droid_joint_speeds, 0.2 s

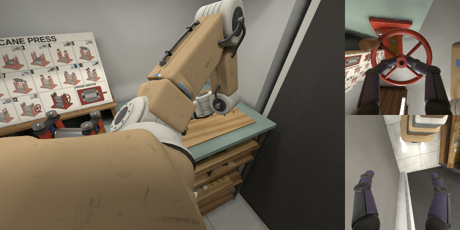R joints 161 17 -126 96 -77 61 65, 347 -215 298, 0 0 -100, 0 100 0, 126, tips 0 -74 146, 0 74 147. L joints -44 142 -14 123 -71 56 -154, 11 465 138, -94 -13 -30, 14 -99 1, 18, tips 0 15 145, 0 -20 145. Torso joints 395. Base. Head 80 36. Camera 46 88 479, 14 79 -59, 99 -17 0

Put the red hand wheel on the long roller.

[0.00, -0.01, -0.01, -0.01, 0.00, 0.01, -0.01, 0.00, 0.000, 0.000, 0.000, 0.000, 0.000, 0.000, -0.38, -0.10, 0.44, 0.55, -0.10, -0.52, 0.47, 0.97, 0.000, 0.000, 0.000, 0.000, 0.000, 0.000, -0.002, 0.000, 0.000, 0.00, 0.00, 0.00]
